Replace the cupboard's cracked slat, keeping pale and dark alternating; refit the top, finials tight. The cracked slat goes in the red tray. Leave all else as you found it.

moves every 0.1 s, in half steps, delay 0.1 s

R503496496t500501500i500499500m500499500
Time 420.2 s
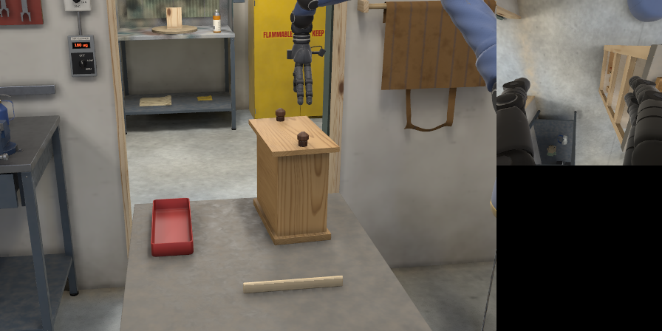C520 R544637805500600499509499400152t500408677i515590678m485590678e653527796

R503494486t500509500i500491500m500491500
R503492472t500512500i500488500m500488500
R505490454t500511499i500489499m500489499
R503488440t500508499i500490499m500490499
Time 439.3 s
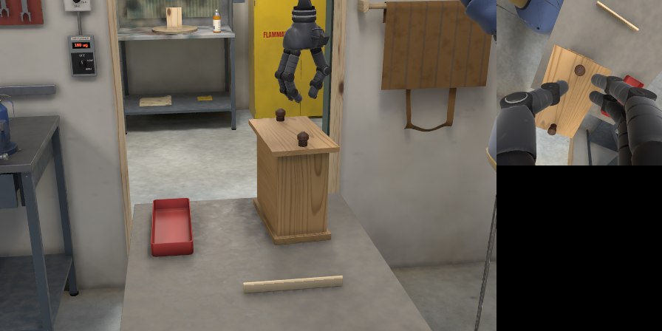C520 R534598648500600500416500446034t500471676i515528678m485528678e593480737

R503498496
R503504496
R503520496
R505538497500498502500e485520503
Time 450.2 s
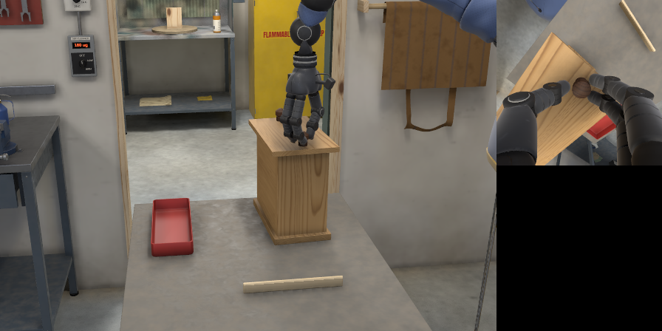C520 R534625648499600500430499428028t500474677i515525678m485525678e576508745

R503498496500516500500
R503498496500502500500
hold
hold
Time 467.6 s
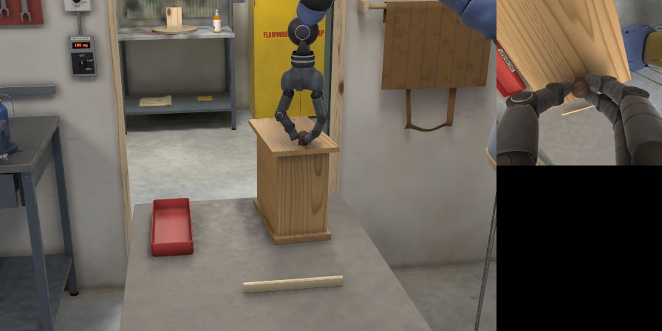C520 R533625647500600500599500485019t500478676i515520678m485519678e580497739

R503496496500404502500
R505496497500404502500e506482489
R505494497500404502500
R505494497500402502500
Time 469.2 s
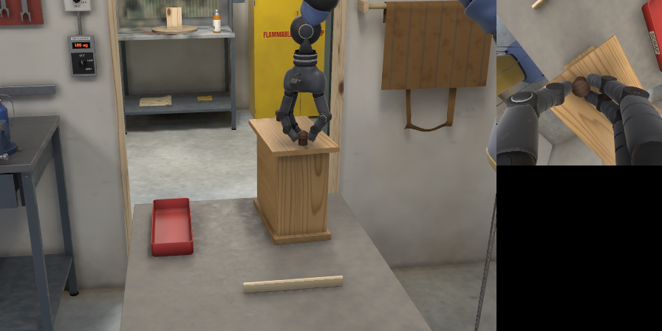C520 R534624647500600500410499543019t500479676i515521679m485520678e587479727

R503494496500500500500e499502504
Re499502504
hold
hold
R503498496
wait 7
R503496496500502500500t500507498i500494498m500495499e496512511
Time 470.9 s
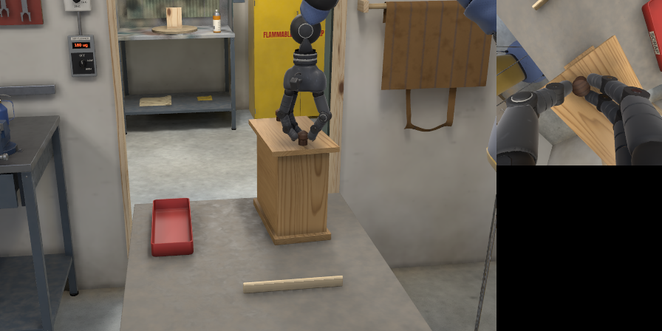C520 R534624647500600500412500547021t500478676i515522679m485521679e585482730

R501496496500582498500t500497500i500503500m500503500
R501498496500592498500e489526516
R500500498502596498500i500502500m500502500
R501498496502598498500i500501499e490524512
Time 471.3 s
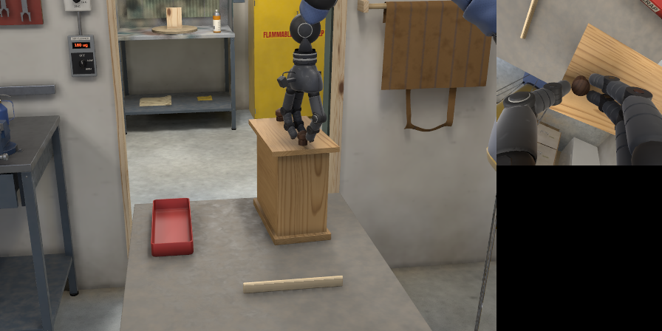C520 R534624647500600500442500582027t500475676i515525679m485524679e583487733

R501500496500598498500i500500499
R502498498500596498500e491524517
R502498498500594498500
R500498498502596498500e492522513
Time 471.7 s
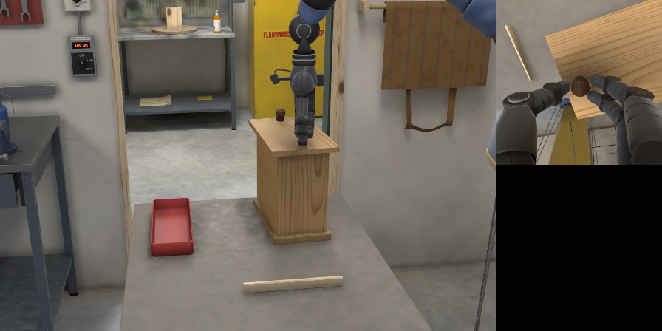C520 R534624647500600500523500597028t500474676i515525678m485525679e582492736

R500500498502598498500t500499500
R500498498502596500500e493522513
R502498498502596500500
R502498498500596498500e493522513
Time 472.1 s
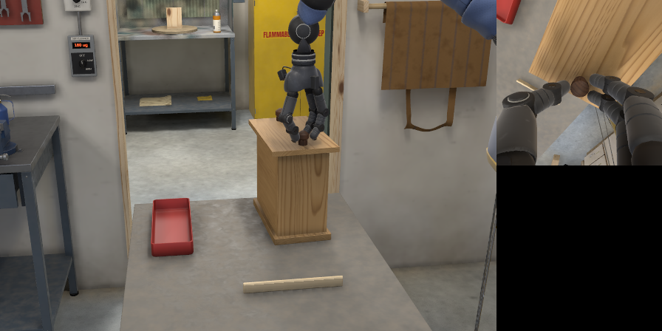C520 R533624647499600500582500557029t500474676i515525678m485525679e580496739

R502498500500598498500
R502498500500596498500e494520511
R504500499500598498500
R502498498502596498500e494518509
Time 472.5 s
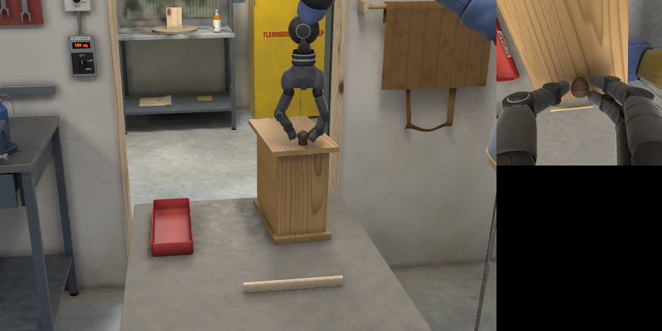C520 R533624647500600500599500487029t500473676i515525678m485525679e579500741

R502498498502592498500e500502502
R502498498500590498500
R504498499500590498500e498514510
R504498499502590498500
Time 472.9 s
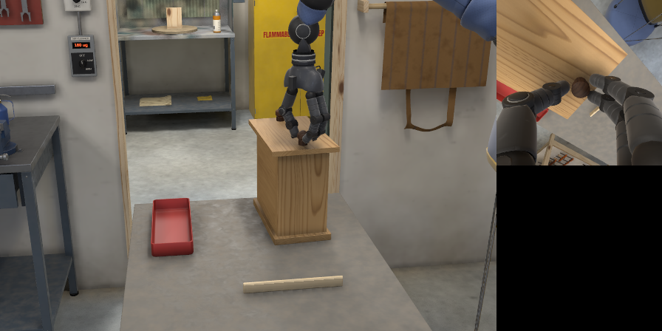C520 R533624647500600500566500425029t500473676i515525678m485525679e578502742

R505496497502590498500
R503498496500592500500e496520511
R502498498500592500500
R505498497500590498500e495518507
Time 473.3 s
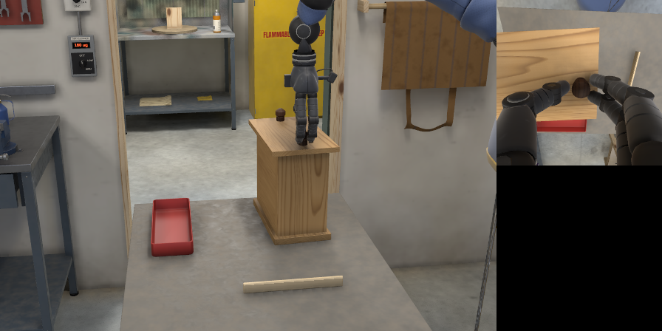C520 R534624648499600500501500400029t500473676i515525678m485525679e577506744

R505500497500592498500
R505498497502592498500e494520509
R505498497502582498500
R503498496500548500500
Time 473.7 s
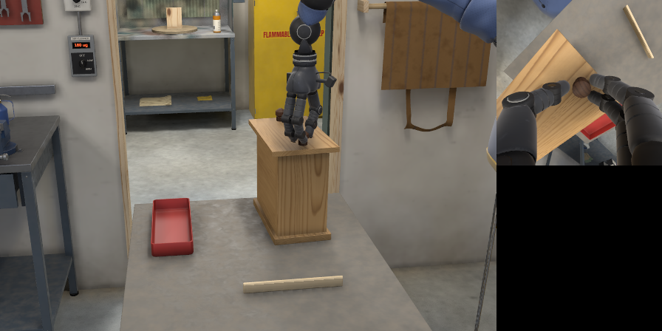C520 R534624648500600500436500423029t500473676i515525678m485525679e576509745

R503498496500516500500
hold
hold
R502498498500498500500t500505500i500495500m500494499e506488499
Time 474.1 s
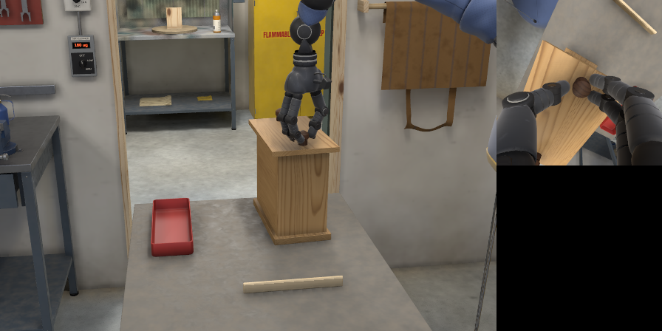C520 R534624647500600500421500439029t500473676i515525678m485525679e576511745

R502498498500496500500e509478496
R503496496500496500500t500505500i500495500m500494500e507480495
R503496496500494500500t500505500i500500499m500499500e507482495
R502498498500486500500t500501499i500498499m500498499e505488497
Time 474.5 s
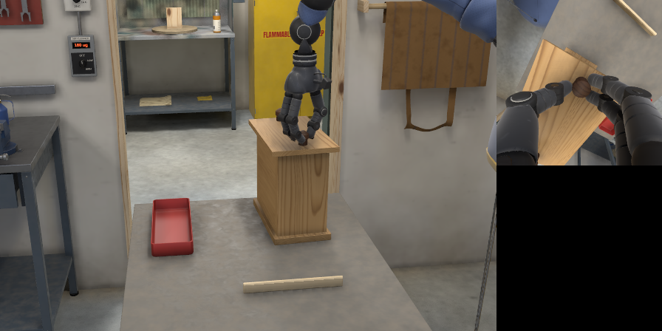C520 R534624648500600500422500437022t500477676i515523679m485522678e577506744

R502496498500474502500t500504498i500495498m500495498
R502496498500446502500t500507497i500491498m500492497
R502498498500420502500t500509497m500491497e505490497
R502496498500412502500
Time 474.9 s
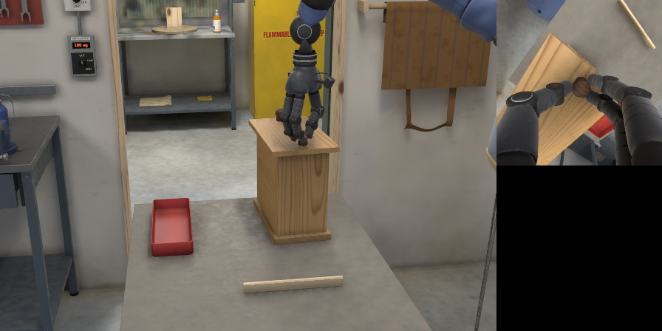C520 R534624648499600500439500421020t500479676i515522678m485521678e578504743

R502496498500412500500
R502496498500410500500e498504502
R503496496500408502500
R503496496500408502500e502492498
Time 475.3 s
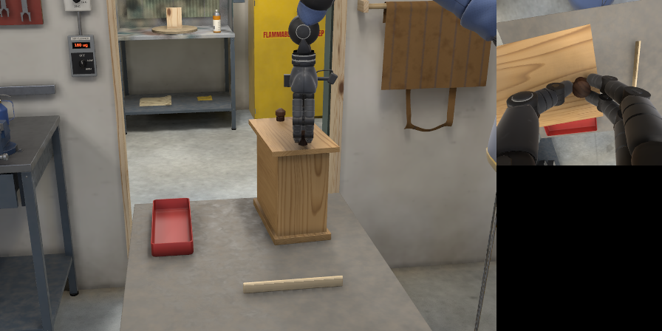C520 R533624648500600500503500400019t500479676i515521678m485520678e578502742

R503496496500406502500
R505496497500404502500e505486493
R505496497500404502500
R505498497500404502500e506484491
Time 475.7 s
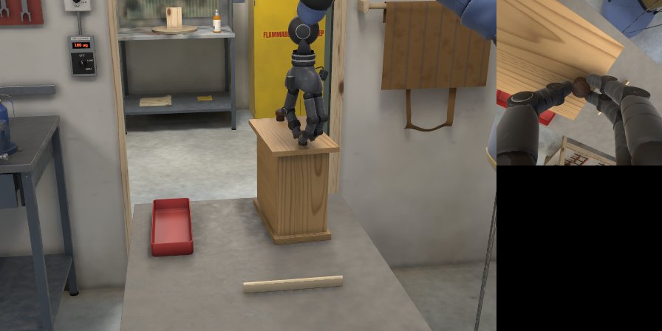C520 R533624648499600500568500427019t500479676i515520678m485520678e579499740

R504496499500404502500
R504496499500404502500e506484491
R504498499500404500500
R504496499500404500500e504484489
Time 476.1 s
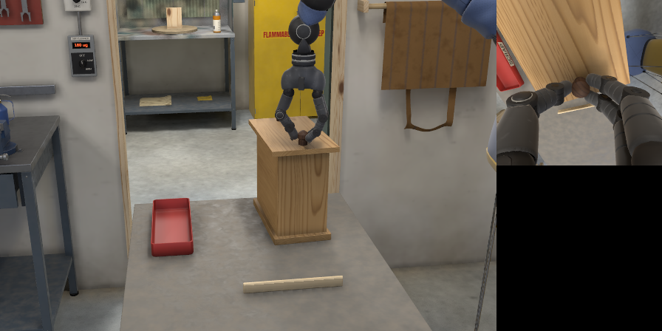C520 R533624647499600500600501492019t500478676i515520678m485519678e581494738

R505496497500404502500
R505498497500404502500e506484489
R504496499500404502500i500496498m500495498
R504496499500404502500e506482489
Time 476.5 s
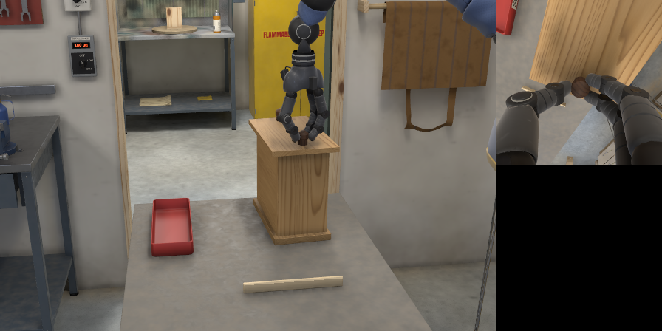C520 R533624647500600500579500561019t500478677i515519678m485519678e582490735

R505496497500404502500
R505496497500402502500e507482487
R504496499500404502500
R504494499500404502500e508482487
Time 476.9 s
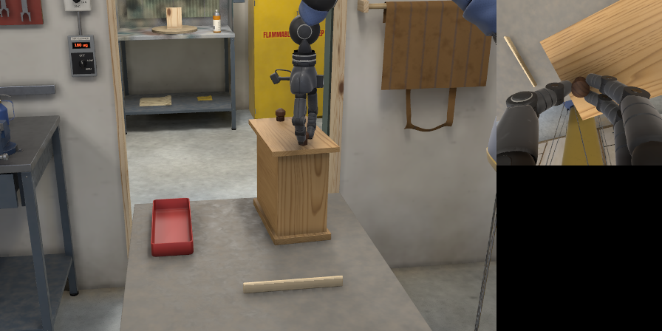C520 R533624647499600500517500599019t500478677i515520677m485519678e584485731

R504494499500404500500
R504492499500404502500e509480485
R504492499500404502500e511480486
R504494499500404502500e509482485
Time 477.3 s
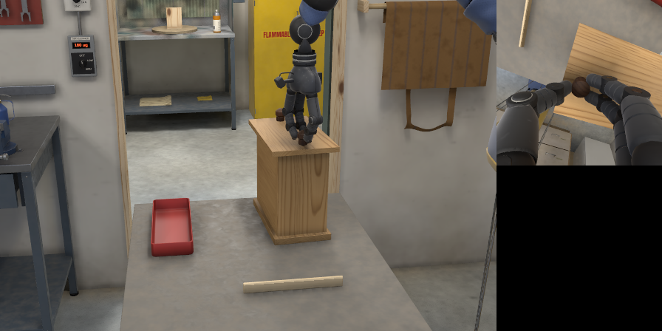C520 R534624647500600500446500584019t500478676i515520678m485520678e586480728

R502496498500420502500
R500498498500458500500
hold
Ri500495499
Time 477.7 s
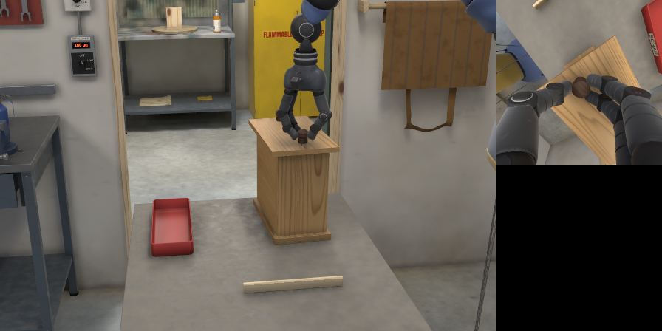C520 R534624647499600500410499543019t500479676i515520678m485520678e588477725

R503496496500500500500t500507498i500497500m500496499
hold
Ri500496499m500495499
R502496498
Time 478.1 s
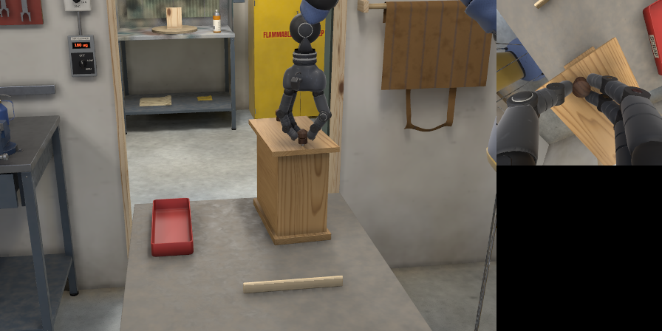C520 R534624647500600500409500542019t500479676i515521678m485521678e588477725

R502490498e498508512
R502484498e498512520
R502482498e498516522
R501476494500506500500e499512516
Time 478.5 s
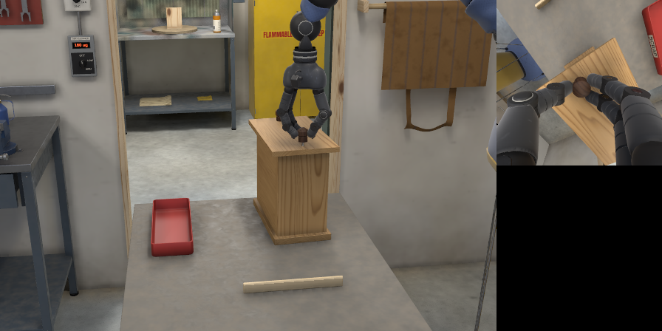C520 R534622647500600500409500542019t500479676i515521678m485521678e588478727

R499460484500518500500
R494452466500536500500
R490456435502554498500
R484474414502566498500t500507497i500494498m500493498
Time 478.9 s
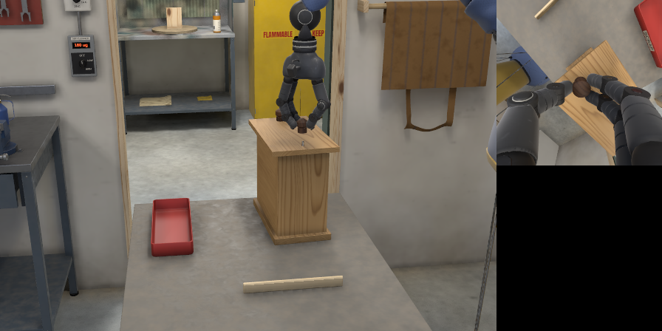C520 R533614644499600499417500556019t500479676i515521678m485521678e589477728

R481504407500570498500t500508497i500493498e448524439
R481532417500572498500t500509496m500492497e443538445
R486556432500574500500e437556456
R491568450500574500500e438566470
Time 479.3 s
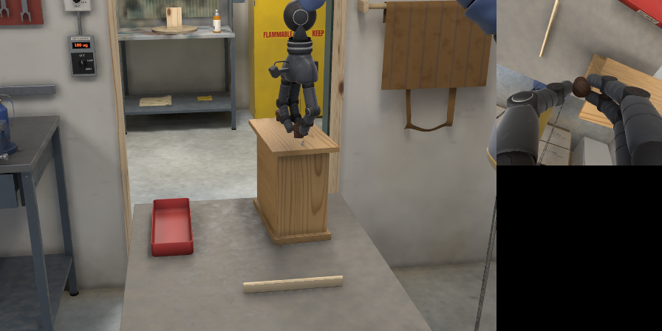C520 R530614627500600500450500587019t500479676i515521678m485521678e578481714

R495578460500576500500e441572477
R496580467500574500500e444574481
R497580473500574502500e450576486
R496584477502574502500e453578489
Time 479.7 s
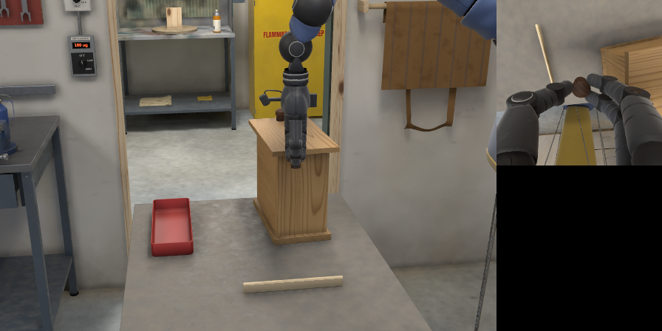C520 R527632616501600500512500599019t500479676i515521678m485520678e566496707

R497584481500572500500e457582490
R499586486500574500500e458586494
R498586491500574500500e462586495
R499590496500574500500e466588498
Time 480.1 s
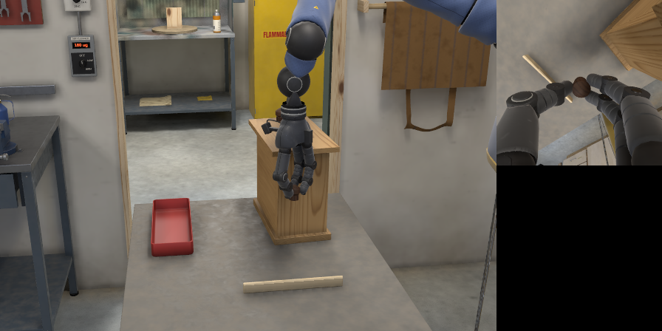C520 R526651611500600500564500577019t500479676i515521678m485520678e556513705

R500594500502574500500e469592500
R499596506502572500500e475592505
R498596512500570502500e480592510
R497590518500562502500
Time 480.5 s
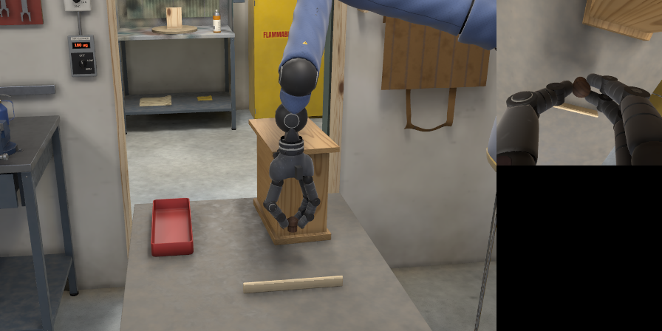C520 R525672612501600500595499531019t500479676i515521678m485520678e549532704

R499574518500544500500
R500558512502528500500
R501540504502512502500t500507498i500494498m500493498
R502524498t500506498i500496498m500495498
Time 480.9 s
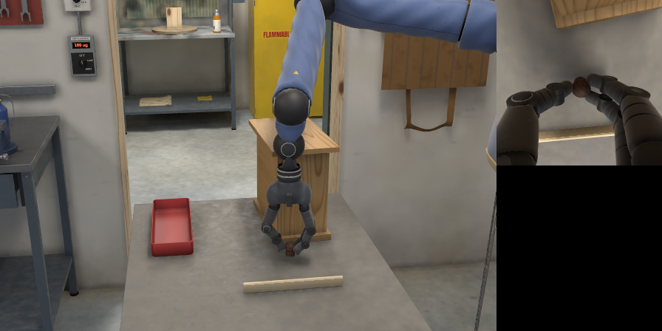C520 R524690615500600500600500495019t500479676i515521678m485520678e547548707

R502508498
R502500498i500496499
Rm500495499
Rt500507498m500494499
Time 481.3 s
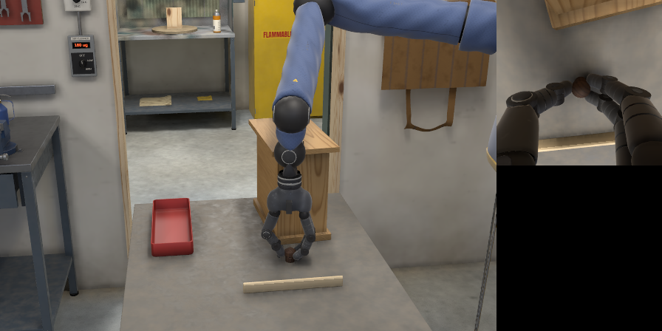C520 R524693615500600500600500494019t500479676i515521678m485520678e546551707

R502500498500500500500t500504498i500497499m500497499
Rt500501500i500499500m500499500
Rt500499500i500501500m500501500
Rt500498500i500503500m500503500
Rt500497500i500504500m500504500
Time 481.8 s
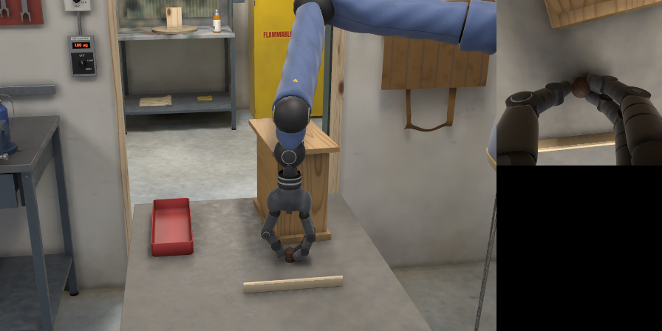C520 R524693615500600500600500494021t500477676i515521678m485521678e546551707

Rt500495500i500506500m500506500
Rt500495500
hold
hold
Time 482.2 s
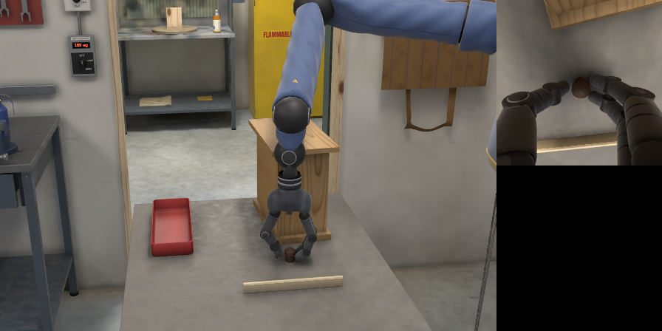C520 R524693615500600500600500494032t500472676i515527678m485527678e546551707

hold
R500492498
R500482498
R502472498
R502464498e504476501
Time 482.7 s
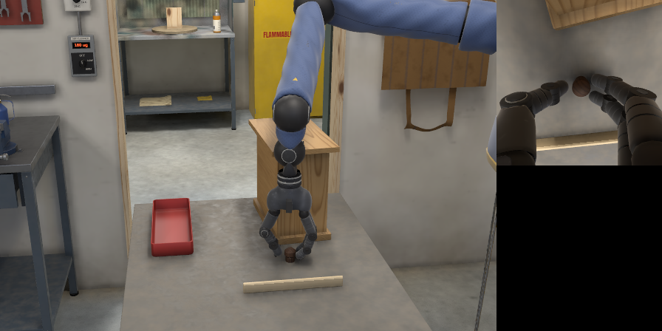C520 R524692615500600500600500494034t500471676i515528678m485528678e546550707

R503452494500506500500
R508436487500520500500
R513422486500534498500
R511408486500544498500e511458508
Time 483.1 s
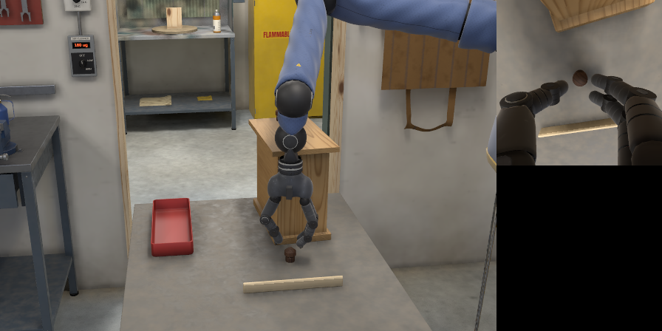C520 R524681614499600500599501487034t500471676i515528678m485528678e548543709

R512398488500550498500e514450511
R511394494502554500500
R512398500502556498500
R509396506500558498500
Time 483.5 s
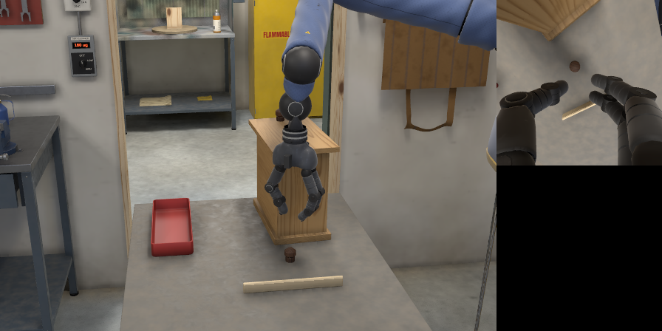C520 R527660613499600500588501452034t500471676i515528678m485528678e551532712

R508398514500560498500e525454531
R507402526500562498500e533438531
R505404538500562498500e543420532
R505412552500564498500e554408539
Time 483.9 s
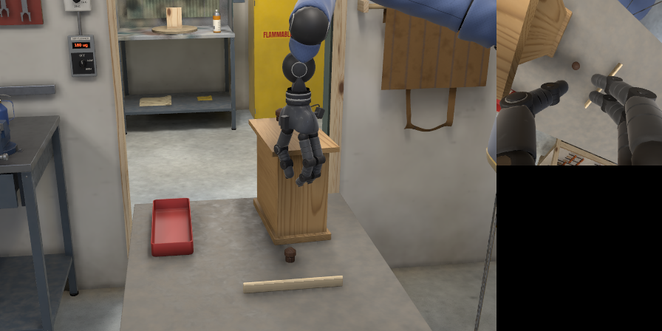C520 R528641616499600499562500422034t500471676i515528678m485528678e557521718

R502424565500564498500e554430549
R499436579500566498500e551464566
R498452587501564496500e553464563
R495464593500566498500e555468563
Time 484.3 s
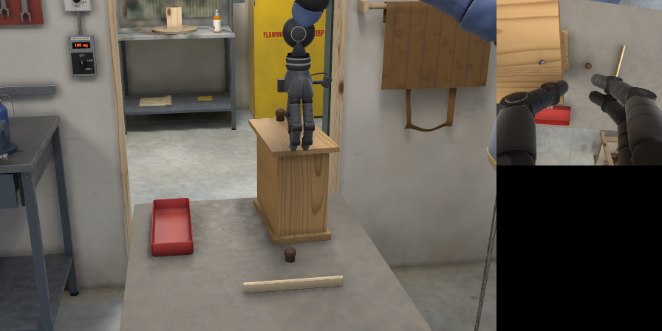C520 R528622631499600500511500401034t500471676i515528678m485528678e569505730

R495472593502564498500e548492568
R494478595502564498500e543510573
R494484595500564498500e548502568
R494488599500562498500e554486557
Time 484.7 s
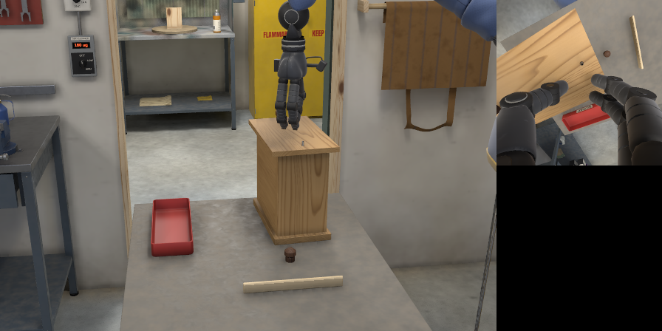C520 R527615653499600499461499408034t500471676i515528678m485528678e581502746

R494492599502560498500e549496554
R494494597502560500500e544514559
R492498598502558500500e542526561
R491502600502554498500e540528556
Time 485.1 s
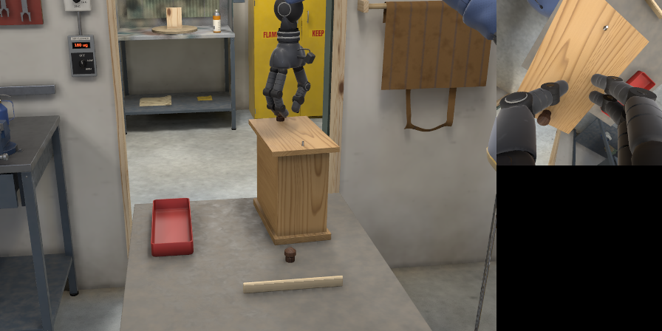C520 R525614676500600499423499436034t500471676i515528678m485528678e593501759

R492504596502550498500e537528552
R493504592502548500500e536526547
R496506577502540500500
R498508557502528498500
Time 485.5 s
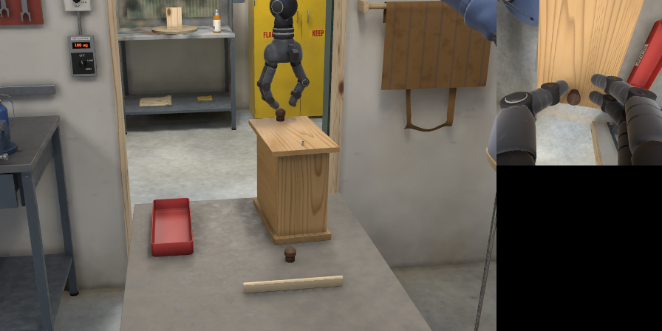C520 R522615698500600499404499471034t500471676i515528678m485528678e603507771

R498508534502518500500
hold
R502498498
hold
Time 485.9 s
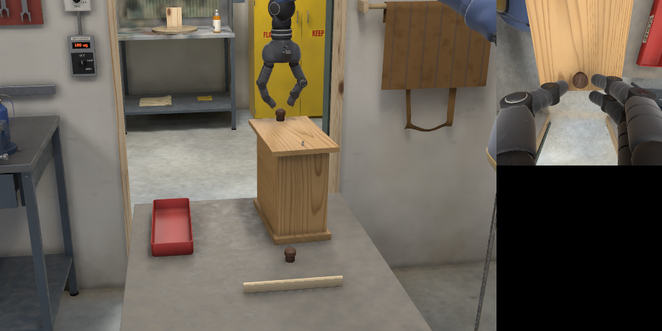C520 R521617707500600499401499486034t500471676i515528678m485528678e606510776

hold
R502500498500506500500
R502502498500516500500
R503506496500524498500
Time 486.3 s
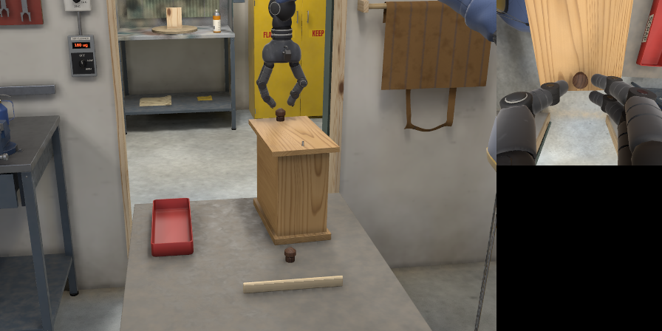C520 R521617707499600500401499488034t500471676i515528678m485528678e606510776

R503508494500530498500e494506499
R503512494500534500500
R503514494502536500500
R503518496500534500500
